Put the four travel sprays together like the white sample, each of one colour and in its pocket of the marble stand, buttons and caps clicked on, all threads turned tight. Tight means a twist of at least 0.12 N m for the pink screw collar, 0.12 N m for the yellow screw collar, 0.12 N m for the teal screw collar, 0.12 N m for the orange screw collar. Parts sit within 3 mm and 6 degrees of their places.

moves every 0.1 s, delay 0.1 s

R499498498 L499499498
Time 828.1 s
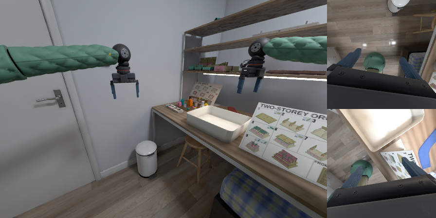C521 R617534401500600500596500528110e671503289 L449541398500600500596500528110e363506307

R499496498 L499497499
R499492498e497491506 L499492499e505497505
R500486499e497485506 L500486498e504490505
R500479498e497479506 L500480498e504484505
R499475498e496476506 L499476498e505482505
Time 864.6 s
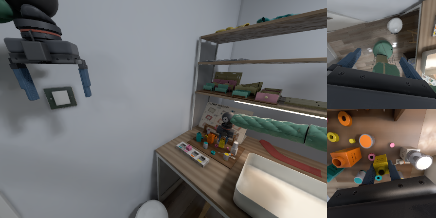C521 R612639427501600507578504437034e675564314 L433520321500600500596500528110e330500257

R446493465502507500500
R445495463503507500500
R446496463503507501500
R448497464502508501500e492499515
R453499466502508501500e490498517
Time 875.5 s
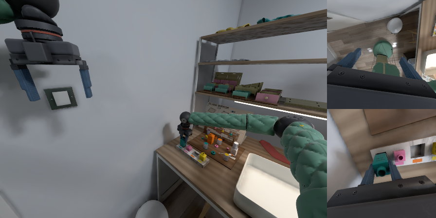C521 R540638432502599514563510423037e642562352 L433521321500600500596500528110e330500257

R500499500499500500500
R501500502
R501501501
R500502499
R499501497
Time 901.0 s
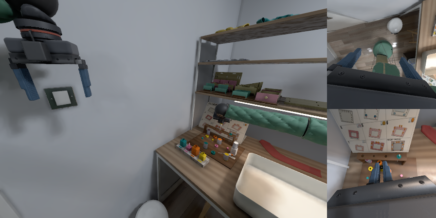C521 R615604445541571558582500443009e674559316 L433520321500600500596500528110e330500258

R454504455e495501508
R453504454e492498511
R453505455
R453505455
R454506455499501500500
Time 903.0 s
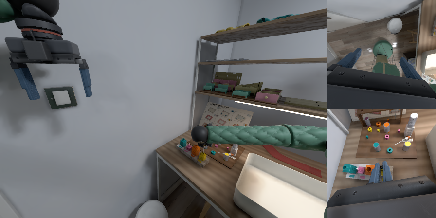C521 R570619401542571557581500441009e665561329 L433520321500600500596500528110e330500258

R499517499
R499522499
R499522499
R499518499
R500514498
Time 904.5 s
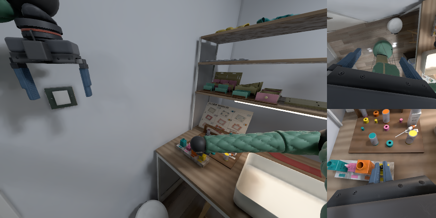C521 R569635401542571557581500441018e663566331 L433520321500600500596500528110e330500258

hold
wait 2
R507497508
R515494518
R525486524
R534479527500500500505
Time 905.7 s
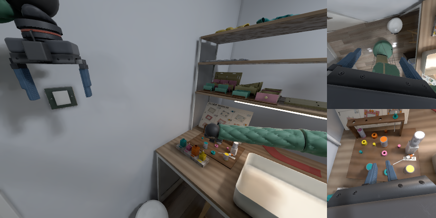C521 R598626422541571557581500442024e673563317 L433520321500600500596500528110e330500258

R549489528
R549488528
R550488529500499499500
R548489528
R549490528
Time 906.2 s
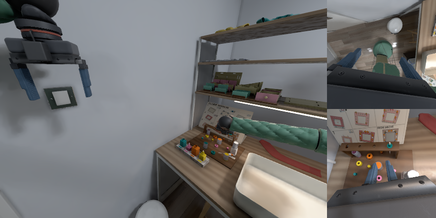C521 R624621438541571557582500442024e678564308 L433520322500600500596500528110e330500258

R545492526e499497502
R539496522e498496505 Le502499505
R522504512
R507511504
R500509500
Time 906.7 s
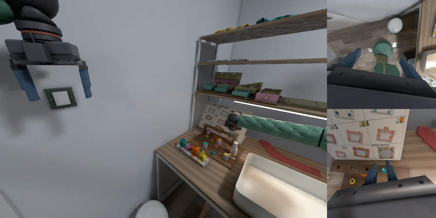C521 R643622449541571557582500442024e679563306 L433521321500600500596500528110e329501258

hold
R499499498
hold
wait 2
R498505498
R498513498
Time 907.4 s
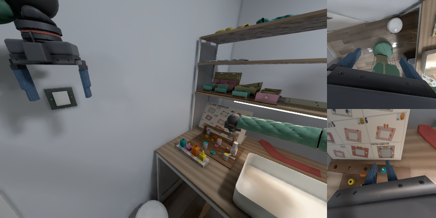C521 R643624450541571558582500443024e679564307 L433520321500600500596500528110e330501258

R499515499
R499513499
R499507498
hold
hold
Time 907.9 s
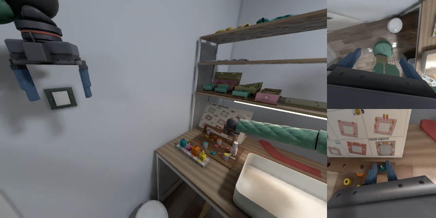C521 R643631449541571558582500442024e678565308 L433520321500600500596500528110e330501258

R499497499500500500482
hold
hold
hold
hold
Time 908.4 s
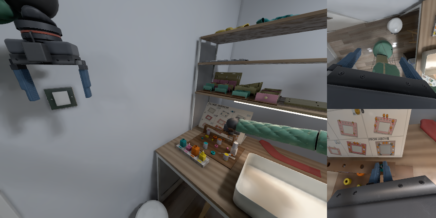C521 R643631449541571558582500442009e678565308 L433520321500600500596500528110e330501258

R500498499500500500496
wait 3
R499486499
R499472499
R499456498
R498447498
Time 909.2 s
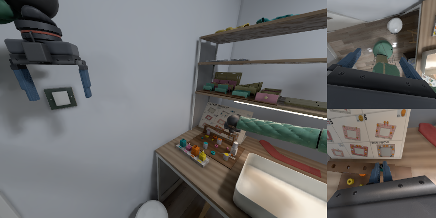C521 R643624449541571558582500443009e678564307 L433520321500600500596500528110e330501257

R494443498
R486445497
R470458496e492491515 Le503501506
R453471494e488489522
R445487493
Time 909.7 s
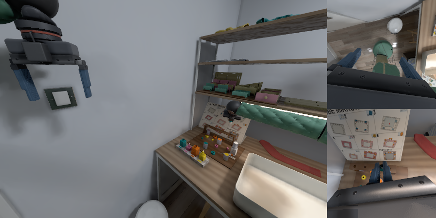C521 R634598448541571558582500443009e678561308 L433520322500600500596500528110e329500258

R441498491
R441505491
R441507491
R441507491e477495534
R442507492500501501500e475495535
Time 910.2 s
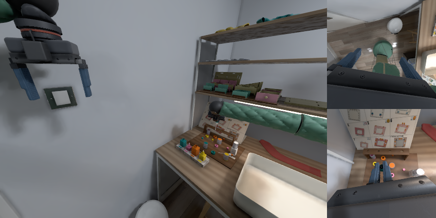C521 R603599444541571558582499442009e671558321 L433520321500600500596500528110e330500258

R442507492e471495537
R440507491
R440506491
R441506491
R441508491e460498539
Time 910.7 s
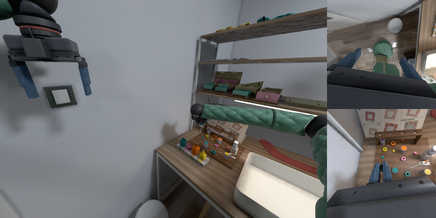C521 R572603440541571557581500442009e657555337 L433519321500600500596500528110e331500257

R442508492e458498538
R446507492e458501535
R450510492500500500500e461505531
R466512494
R482512496
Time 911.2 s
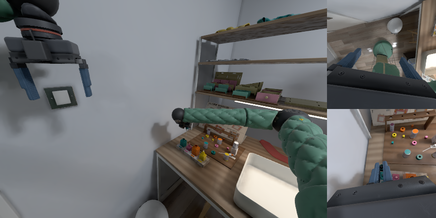C521 R544609436541571557581500441009e639555354 L433520321500600500596500528110e331500257

R495508498
hold
R500499499
hold
hold
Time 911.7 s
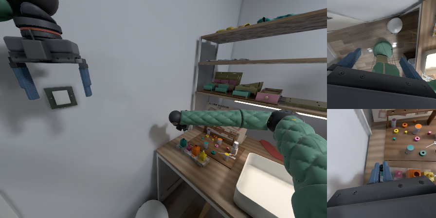C521 R542613436541571557581500441009e635557357 L434520321500600500596500528110e331500257

R500499499
hold
hold
hold
R501498499
hold
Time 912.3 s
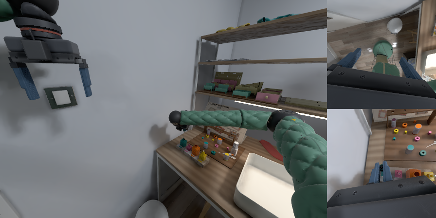C521 R542613436541571557581500441009e635557357 L433520321500600500596500528110e331500257

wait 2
R499498498
R499500497501500499500
R499505497
R499511498501500499500
R498520498502500497500e488508508
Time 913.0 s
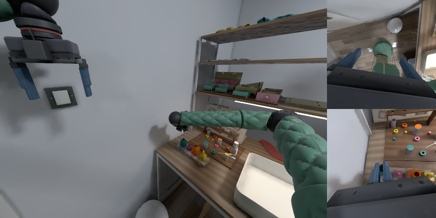C521 R542614435542570558581500441009e635558357 L433520321500600500596500528110e331500257

R498527498504500494500e486511510
R498526498504500495500e487512509
R499522498503500497500e489510508
R501519498501500499500
R502514499498500501500
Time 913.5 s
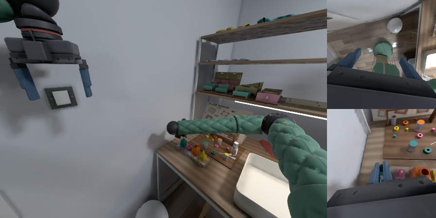C521 R541627435546564561581498441009e632562359 L433520321500600500596500528110e331500257

R502508499498500502500
hold
hold
R500498499
hold
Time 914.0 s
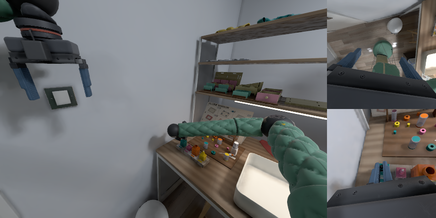C521 R542632435545566561581499441009e632565359 L433520321500600500596500528110e331500257

R500500499499501501500
R501502499498501502510
R501501499498500502500
R500499499
hold
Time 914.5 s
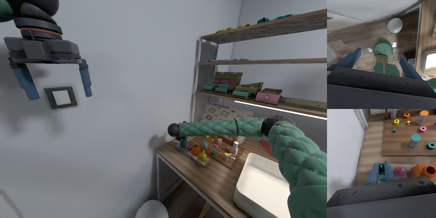C521 R542633435544568559581499441019e633565359 L433520321500600500596500528110e331500257

hold
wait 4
R499498500
hold
hold
hold
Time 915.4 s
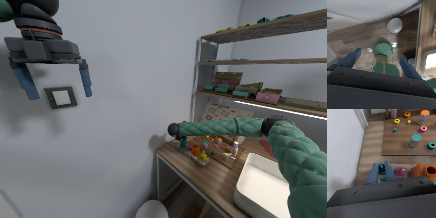C521 R542632435544568559581499441019e632565359 L433520321500600500596500528110e331500257

R500487498
R501476499500498500500
R509478500497488501500e519489487 Le500503504
R517489501494476503521e537492473
R523498501492469504500e545497464 Le501500505
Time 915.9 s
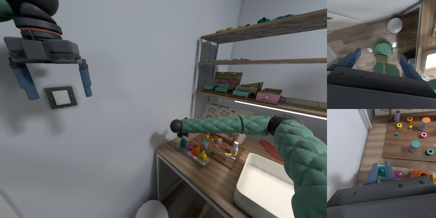C521 R544626435536571561587498451019e637562356 L434520321500600500596500528110e331500257

R524504501491467504500e544499461
R524508501491466502500e537502464
R522506501491467501500e530502468
R523506500491467500500e525499471
R524507498491466499500
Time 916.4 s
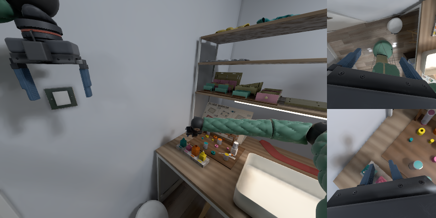C521 R556629437496582557600498510040e659561336 L433520321500600500596500528110e330500257

R524506497491467498500
R525506497491468497500
R525506497492467495500
R525507497493467494500
R527507497493466493500
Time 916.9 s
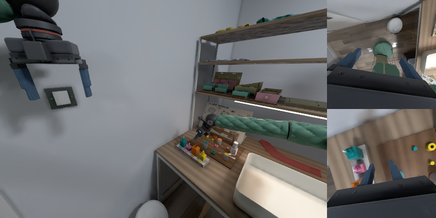C521 R569633436473590533576499565040e668561325 L433520321500600500596500528110e330500257

R528506497494467492500e494498507
R528505497495466492500
R529505497496466491500
R530506497497466490500
R530506498499467490500
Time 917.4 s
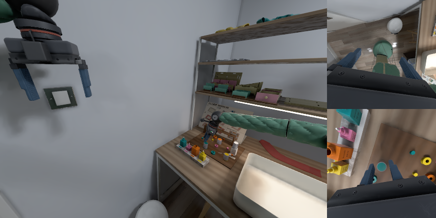C521 R585638435474596506524500597040e667562326 L433520321500600500596500528110e330500257

R530505499500467490500e492499510
R532505499501466490500e493498509
R531505500502466490500e494499508
R531507501503467491500e497502504
R528508501504470492500e498503503
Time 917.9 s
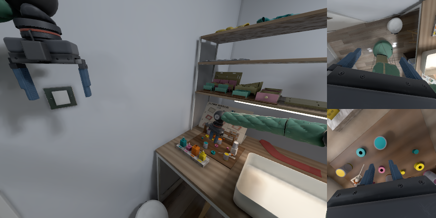C521 R602642436491600497463500593040e666561327 L433520321500600500596500528110e330500257

R525509501504474493500e499504502
R515512500503483495500e497504504
R505514500e495504507
R500510499e494503508
R499504499
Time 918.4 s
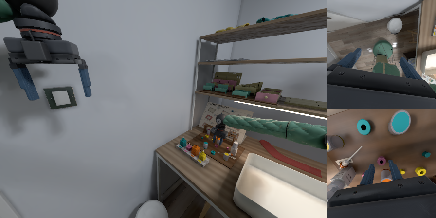C521 R610649436500600500436500576040e666562326 L433520321500600500596500528110e330500257

hold
hold
hold
R499504499
R498510499
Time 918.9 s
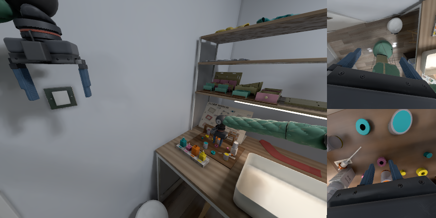C521 R610650436500600500436500577040e666563327 L433520321500600500596500528110e330500257

R498512498
R499509498
R499504499
hold
hold
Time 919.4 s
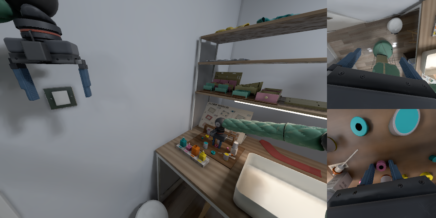C521 R610655436500600500436500577040e666564327 L433520321500600500596500528110e330500257

R500497498500500500479
hold
R500498499
hold
hold
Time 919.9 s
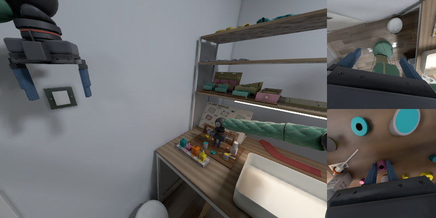C521 R610655436500600500436500577025e666564327 L433520321500600500596500528110e330500257

R499498499500500500492
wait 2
R498486499500499500500
R494473497500496500500
R480464493501488500500
R464463489500478500500e493490508
R452470486500471499500e489490514
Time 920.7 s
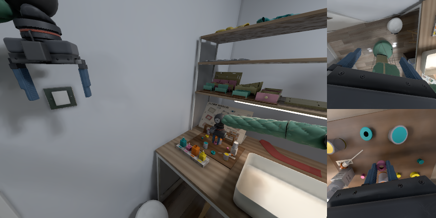C521 R604645434500600500427500568025e666563326 L433520321500600500596500528110e330500257

R444476485500466500500e485492519
R444483484499465500500
R443485484500465500500
R443487483500465500500
R443487483500464500500e477493525
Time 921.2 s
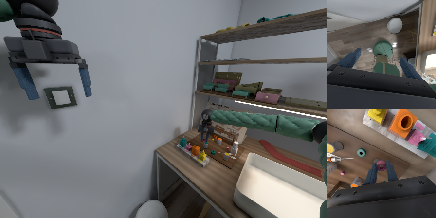C521 R576634427501600500401501512025e661558333 L433520321500600500596500528110e330500257

R445488484500466501500
R451490486500470501500
R465499489499479500500
R482507493499489500500
R493507497
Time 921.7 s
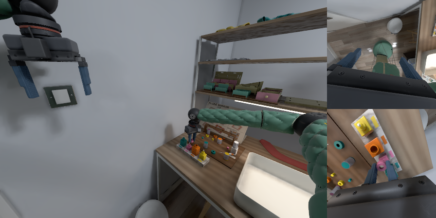C521 R552631420501600500408500461025e652555343 L433519321500600500596500528110e331499257

R498502499
R500499499
hold
hold
hold
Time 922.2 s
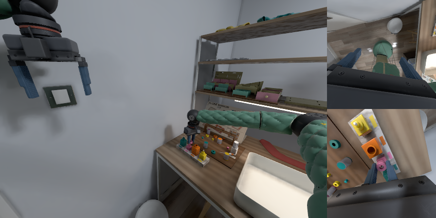C521 R551633420500600499408500460025e651556344 L433519321500600500596500528110e331499257

hold
hold
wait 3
R497499504
R495501508501500500500
R496505506
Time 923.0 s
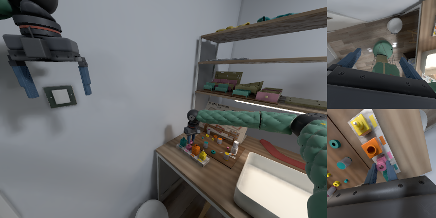C521 R551633420500600499408500460025e650556345 L433519321500600500596500528110e331499257

R498510501
R500512499
R500511498
R500508499
R499506499
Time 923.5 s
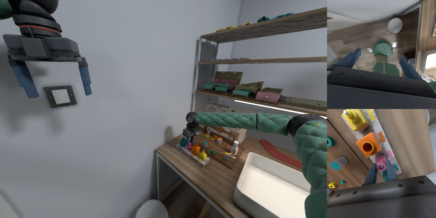C521 R550638422500600500408500460025e649558346 L433519321500600500596500528110e331499257

hold
hold
hold
hold
hold
R500499499500522500500e493499506
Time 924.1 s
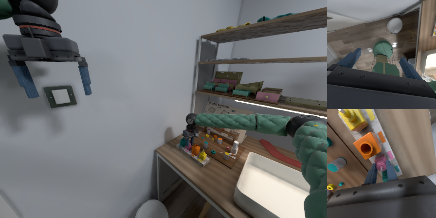C521 R550640422500600500408500460025e649559346 L433519321500600500596500528110e331499257

R500500500500545500500
R499499500500554500500
R500499499500556499500e493501506
R500499499500556499500
R500499499501555500500
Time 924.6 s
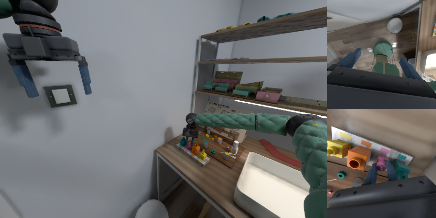C521 R550640422500600499408500540025e648558347 L433518321500600500596500528110e331499257

R500499499501555500500e496501504
R500499499500555499500
R500499499500555499500e493498506
R500500499500555499500
R500499499500556500500
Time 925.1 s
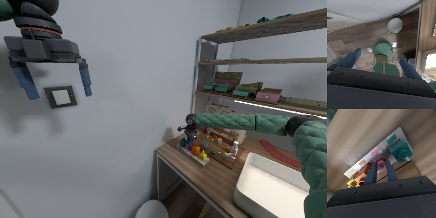C521 R550641422500600500486500599025e648558347 L433519321500600500596500528110e331499257

R500499499500555500500e496501504
R500499499500555500500
R500499499500555499500e493500506
R500499498500556499500
R500499498500555500500e494501505
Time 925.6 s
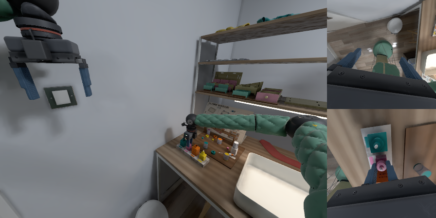C521 R550641423500600500577500564025e648558347 L433519321500600500596500528110e331499257

R500499498500556500500
R500499498499555500500
R499499498499556500500e493501506
R499499498500555500500
R499499498500555500500
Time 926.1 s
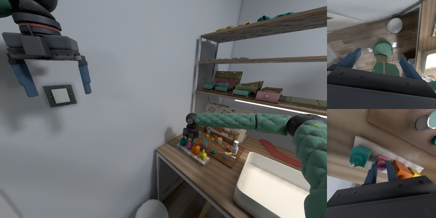C521 R550640422500600500594500467025e648557347 L433518321500600500596500528110e331498257

R499499498500555500500e495502505
R499499499500556500500
R499499499500556500500e496499504
R500499498500555501500
R499499499500552500500e494500505
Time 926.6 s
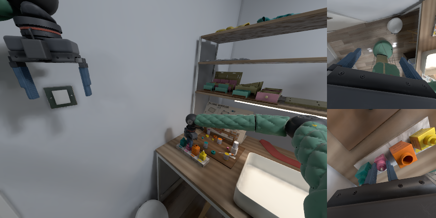C521 R550642422500600500522500402025e648560347 L433520321500600500596500528110e331500257

R499499499500532500500
R499499499500513500500
hold
hold
hold
hold
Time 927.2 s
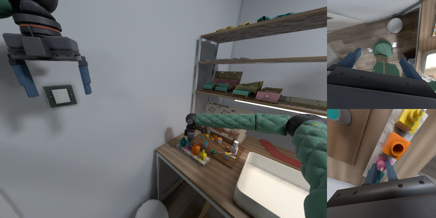C521 R550641422500600500483500402025e648558347 L433518321500600500596500528110e331499257

hold
R499499499500499500510
R499499499500499500508
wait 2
R499497499501496500500
R499497498501478500500
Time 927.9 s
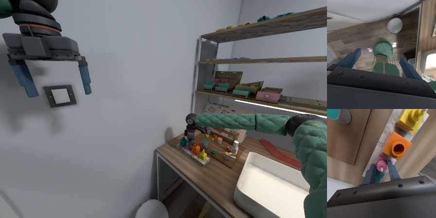C521 R550641422500600500484500401033e648558347 L433518321500600500596500528110e331499257

R499498498500459500500e496502504
R500498499500449500500
R500498500500447500500e495500505 Le501501505
R500499499500446500500
R499497499500446500500e494499505
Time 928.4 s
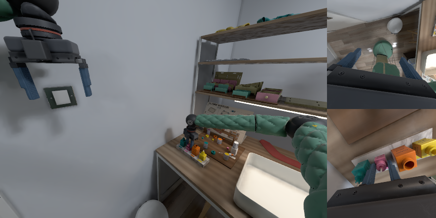C521 R550642422500600500558500419033e648559347 L433519321500600500596500528110e331499257

R499498498500446500500
R499498499500447500500
R500498499500447500500e496501504
R500499499500447500500
R499498499500448500500
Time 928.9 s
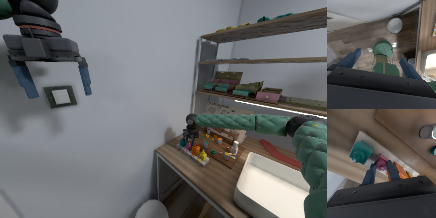C521 R550642422499600500600501504033e648560346 L433519321500600500596500528110e331500257

R499499498500446500500e494501505
R499498499501446500500
R500497499501446500500
R500497499500447499500e496500504
R500499498500447499500
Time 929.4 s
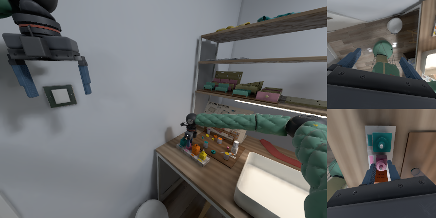C521 R550641422500600500552500585033e649559346 L433518321500600500596500528110e331499257

R499499499500447500500e494500505 Le501501505
R499499499500446500500
R499497500500446500500
R500498498500447500500e494500505
R500498499500446500500
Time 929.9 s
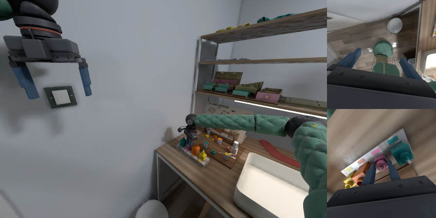C521 R550642422500600499458501591033e648560347 L433519321500600500596500528110e331499257

R499497499501447500500
R499498498500448500500e496502504
R500499498500447500500
R500498500500447500500e494498505
R500499499500446500500
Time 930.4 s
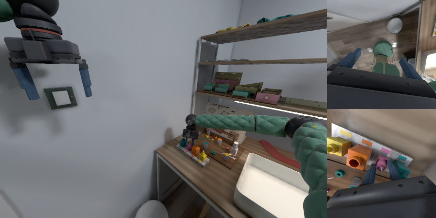C521 R550643422500600500401500515033e648560347 L433520321500600500596500528110e331499257

R499497499501447500500
R499498499500450500500e497501503
R500499499500469500500
R499498499500489500500
hold
